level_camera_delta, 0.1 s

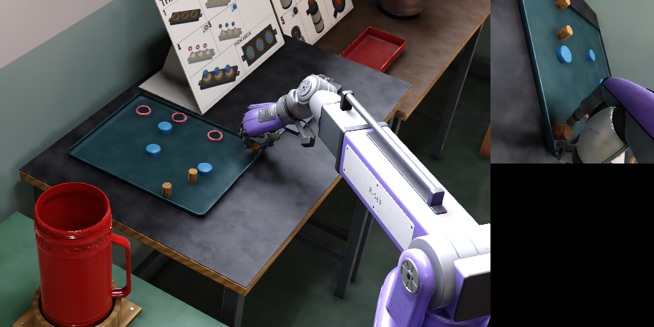R 138 1167 1463, 1 92 39, -100 3 -4, 7, tips 15 28 122, 15 64 122, 6 36 87, -8 31 78, -18 32 70. Base. Camera 1200, 6 64 76, 100 -10 0

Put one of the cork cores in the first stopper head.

R500500500500500500498t500504500i500500501m500499500r500500500l501500500 B500500500
